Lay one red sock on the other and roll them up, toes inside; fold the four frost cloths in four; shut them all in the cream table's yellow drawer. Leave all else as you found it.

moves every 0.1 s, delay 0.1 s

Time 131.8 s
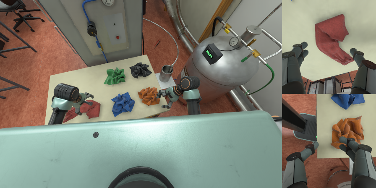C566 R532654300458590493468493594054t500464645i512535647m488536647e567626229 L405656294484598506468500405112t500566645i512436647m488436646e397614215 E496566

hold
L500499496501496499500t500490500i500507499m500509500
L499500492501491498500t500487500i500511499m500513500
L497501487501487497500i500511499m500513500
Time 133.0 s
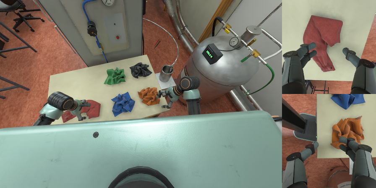C566 R533654300458590493468493594054t500464645i512535647m488536647e567626229 L402662284492600505518506402070t500546646i512459646m488460646e381597207 E496566

L499511495502483496500t500492499i500506500m500505500
L500512496502485496500t500499500i500497500m500496500
L500513498502487497500
L501517498503492499500
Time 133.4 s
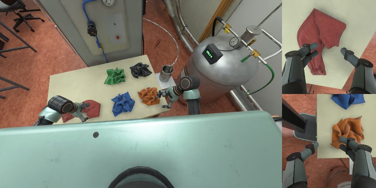C566 R533654300458590493468493594054t500464645i512535647m488536647e567626229 L402667282496600506540507408061t500540645i512463646m488463646e378593205 E496566

L501521498
L502519498502500501500
L501514499
L500507500501500501500
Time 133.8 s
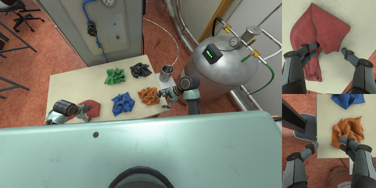C566 R533654300458590493468493594054t500464645i512535647m488536647e567626229 L402675282496600509544510411064t500541646i512460646m488460646e385599202 E496566

L500502500
hold
hold
L502499500501500500500t500496500i500504500m500504500
L503499501t500495500i500505500m500505500
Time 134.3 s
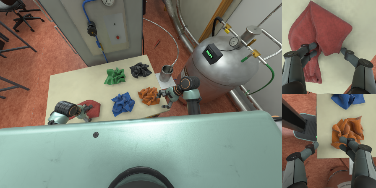C566 R533654300458590493468493594054t500464645i512535647m488536647e567626229 L402676282495599510544511411064t500541646i512460646m488460646e388601201 E496566

L504499501501500501500t500495500m500505500
L503499500502500501500t500495500i500505500m500505500
L502500499t500495500i500505500m500505500
L501500499501500501500t500495500i500505500m500505500
